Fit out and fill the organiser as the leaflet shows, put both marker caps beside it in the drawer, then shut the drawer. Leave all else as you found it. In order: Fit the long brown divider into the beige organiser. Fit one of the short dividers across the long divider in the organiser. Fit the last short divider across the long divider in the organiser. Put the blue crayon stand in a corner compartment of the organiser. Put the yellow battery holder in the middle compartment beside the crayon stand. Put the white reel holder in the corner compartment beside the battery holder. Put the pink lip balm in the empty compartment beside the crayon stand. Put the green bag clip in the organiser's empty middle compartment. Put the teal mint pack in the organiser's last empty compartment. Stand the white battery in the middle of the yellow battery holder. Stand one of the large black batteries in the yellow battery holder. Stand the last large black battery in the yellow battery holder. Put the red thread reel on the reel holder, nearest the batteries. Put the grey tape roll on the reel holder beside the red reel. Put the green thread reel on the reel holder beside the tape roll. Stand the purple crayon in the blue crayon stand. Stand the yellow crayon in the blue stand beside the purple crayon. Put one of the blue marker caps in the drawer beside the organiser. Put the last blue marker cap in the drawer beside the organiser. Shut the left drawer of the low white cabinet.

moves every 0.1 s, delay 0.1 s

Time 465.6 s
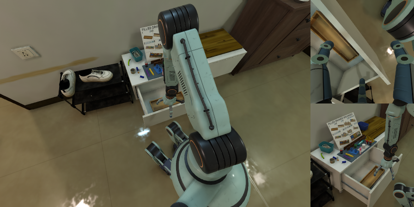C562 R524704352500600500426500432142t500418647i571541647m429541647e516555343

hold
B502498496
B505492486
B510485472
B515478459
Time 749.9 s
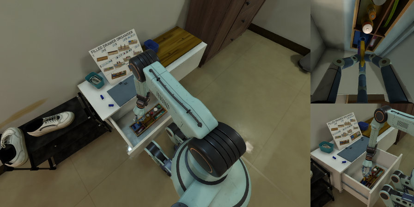C562 R464730334475589462548478415009t500487647i511506647m490506646e489590339

R499505500
R500505500
R500505500
R500505500
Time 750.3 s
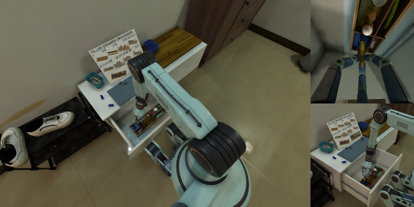C562 R464732334476591465548479415009t500487647i511506647m490506646e488591338

R500506500
R500506500
R500505500
R500505500i492492494m505497497
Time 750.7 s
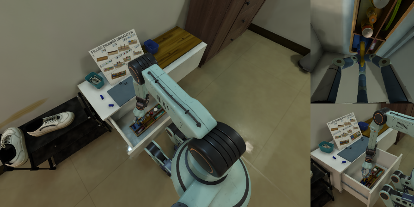C562 R464735334476591465548479415009t500487647i511506647m490506646e488594338

R500505500
R500505500
R500505500
R500506500
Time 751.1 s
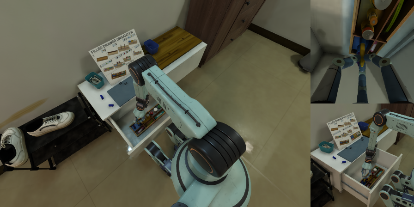C562 R464737334476591465548479415009t500487647i511506647m490506646e488596338

R500505500
R500505500
R500505500
R500506500
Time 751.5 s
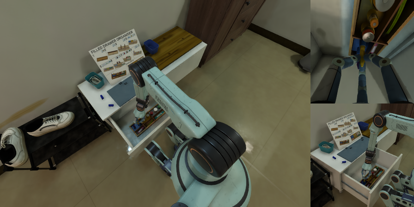C562 R464739334476591465548479415009t500487647i511506647m490506646e488598339

R500505500
R500504500
Rt501508496i491493495m504497498
R500500500t501509496i490492495m505497498
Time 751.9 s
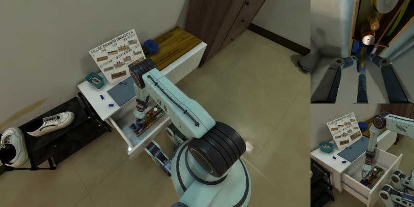C562 R464741334476591465548479415009t500487647i511506647m490506646e488600338

Rt501509495i490492494m506496497
hold
hold
hold
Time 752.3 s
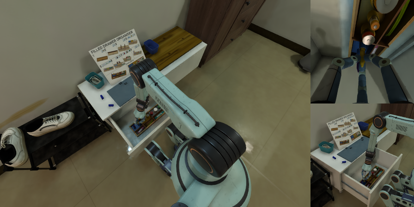C562 R464741334476591465548479415009t500488646i511506647m489506646e488600338

hold
Rt500507497i492493495m505497497
Rt500503499i497497498m502499499
Rt500499500i501500500m499500500
Rt500497500i502501500m497502500
Rt500496500i504502500m496502500
hold
Ri503502500
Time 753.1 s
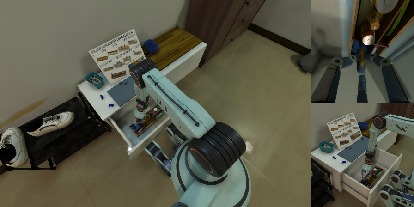C562 R464741334476591465548479415015t500485647i513507647m487508646e488600338

Rt500499500
hold
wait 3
R501492500500499500500t500490500i508505500m491505501
R501482499502496501500
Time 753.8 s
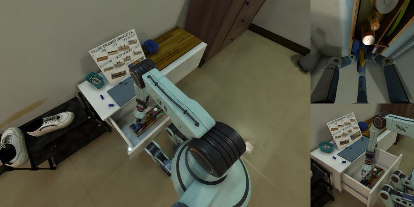C562 R464741334476591465548479415020t500483647i516509647m485509646e488600338

R503473497506485505500t500492500m493504500
R505468494509474509500
R505466494510468510500
R503466495511465510500
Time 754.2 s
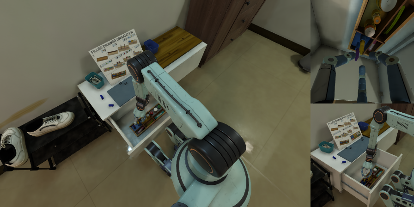C562 R465731332477592467566490426039t500472647i524514647m477513647e488588338

R502467497511465510500
R501468498510465510500
R501468499510465509500
R500468499511465509500
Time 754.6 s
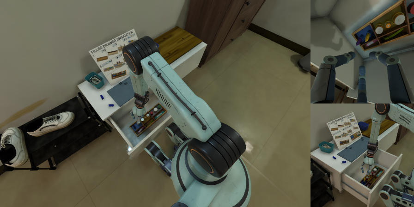C562 R466716331479594472594512469039t500472647i524514647m476513647e488572334

R499469500510464508500
R498471501510464507500
R495474502510465507500
R491477504509465507500
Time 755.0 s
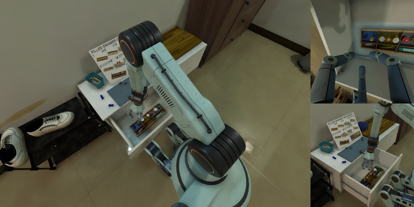C562 R466702331481595477594525525039t500472647i524514647m476513647e489558329

R488481506509464507500
R486484507509464506500
R483486508509464505500
R481487510509464505500
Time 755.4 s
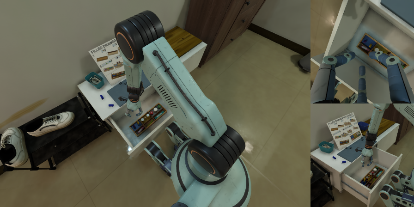C562 R461694334483597481563526573039t500472647i524514647m476513647e490551324

R480490509509465505500
R478491511509464505500
R476493512509464504500
R475494512508463503500
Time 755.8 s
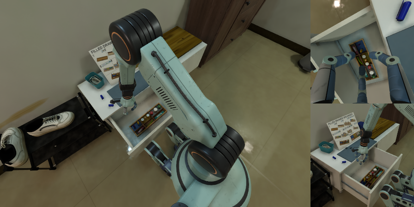C562 R452689338485598486513516598039t500472647i524514647m476513647e488549321

R474496513508464503500
R473497513508464503500
R472498514508464502500
R471498514508464502500
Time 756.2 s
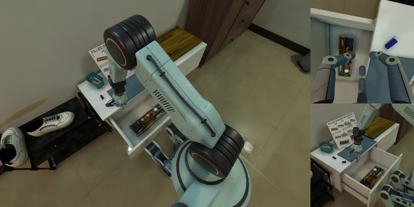C562 R441687344488599490457503590039t500472647i524514647m476513647e484552319

R470499514507463502500
R470500515507464501500
R470501515507463501500
R470501515507463500500
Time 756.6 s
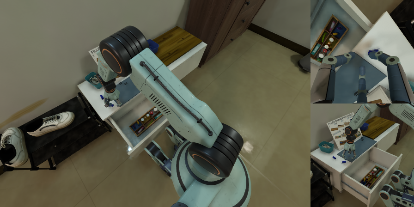C562 R428686351490599495416494553039t500472647i524514647m476513647e479558319

R469500515507463500500
R469500515507464500500
R470501515507464499500
R470501515507463498500
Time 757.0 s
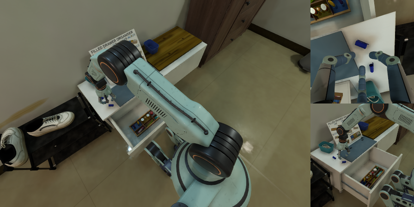C562 R415686358492600500400492499039t500472647i524514647m476513647e474568319

R470502514506463498500
R473503514505466498500
R479504511504475499500
R487505506503485500500
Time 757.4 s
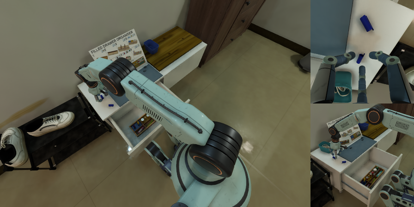C562 R402687364495600504415498447039t500472647i524514647m476513647e469584318

R494503502502493500500
R498501501
hold
hold
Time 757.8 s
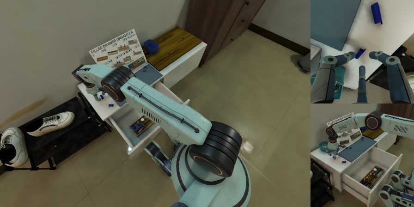C562 R399688366494600506424500435039t500472647i524514647m476513647e468591317

hold
R499506502500504500500
R498513504500507500500
R498517504500506500500
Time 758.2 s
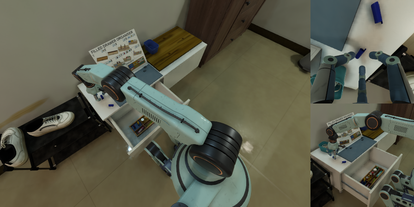C562 R398689366494600507422500437039t500472647i524514647m476513647e468592317

R499515502500503500500
R500509500
hold
hold
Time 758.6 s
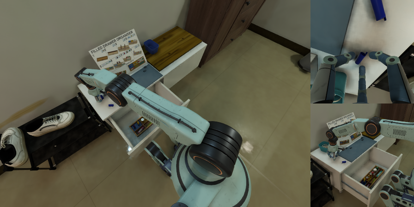C562 R398695367495600507419500442039t500472647i524514647m476513647e468600317

hold
R500501500
R500502500
R500503500
R500503500
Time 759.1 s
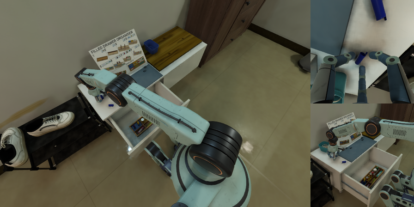C562 R398695367495600507419500442039t500472647i524514647m476513647e468601317

R500500500
hold
hold
hold
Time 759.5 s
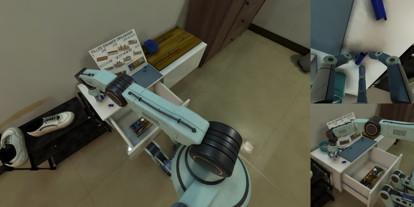C562 R398695367495600507419500442039t500472647i524514647m476513647e468601317

hold
Ri500500499
R500501500t500506500i495497500m504498500
R501501501
Rt500506500m504498500
Rt500506500i495497500m504498500
Rt500506500i495497500m504498500
